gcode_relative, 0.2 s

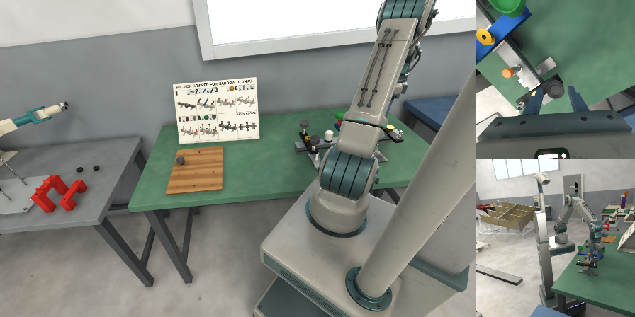R 104 -563 968, 0 0 -100, 30 -95 0, 50. Base. Camera -33 451 1451, 56 -54 -63, -74 -66 -9

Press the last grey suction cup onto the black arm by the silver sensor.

G91 G1 X11.0 Y11.1 Z33.9
